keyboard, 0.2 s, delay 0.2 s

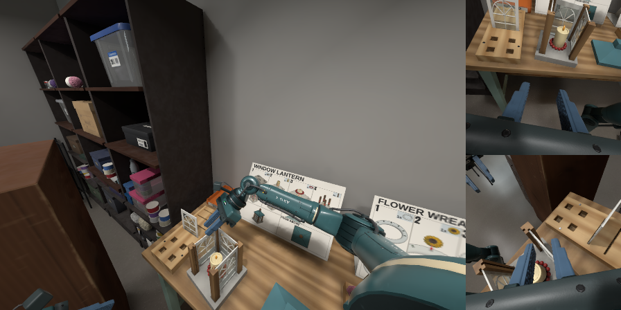R -84 441 397, -70 68 -22, -28 2 96, 25. L -283 480 183, 57 57 59, 72 1 -69, 42. Base. Head -26 23. Camera 629, 0 39 92, 100 0 0

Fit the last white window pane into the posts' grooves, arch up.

R> a16 f1 w18 e8 l2
